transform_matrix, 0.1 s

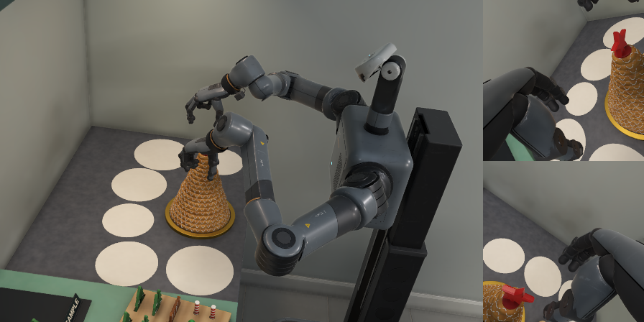R 534 -149 351, 6 -1 -100, 99 -8 6, 60, tips 17 8 124, 27 85 124, 6 85 124, -13 40 67. L 515 56 310, 0 0 -100, -87 49 0, 56, tips 17 -10 124, 27 -83 125, 6 -83 124, -13 -40 66. Base. Camera 385 1317 1233, 1 -82 -57, -99 -9 11
right matrix: 0.082 0.995 0.061 0.534 0.997 -0.082 -0.007 -0.149 -0.002 0.061 -0.998 0.351; gripper: 0.060; thumb: 0.017 0.008 0.124; index: 0.027 0.085 0.124; middle: 0.006 0.085 0.124; ring: -0.013 0.040 0.067
left matrix: -0.493 -0.870 0.001 0.515 -0.870 0.493 0.001 0.056 -0.001 0.000 -1.000 0.310; gripper: 0.056; thumb: 0.017 -0.010 0.124; index: 0.027 -0.083 0.125; middle: 0.006 -0.083 0.124; ring: -0.013 -0.040 0.066
base: 0.000 0.000 0.000

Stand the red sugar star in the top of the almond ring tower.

right matrix: 0.202 0.978 0.039 0.552 0.979 -0.202 -0.012 -0.199 -0.004 0.041 -0.999 0.357; ring: -0.013 0.040 0.066
left matrix: -0.493 -0.870 0.001 0.514 -0.870 0.493 0.002 0.056 -0.002 0.000 -1.000 0.311; gripper: 0.057; thumb: 0.016 -0.011 0.124
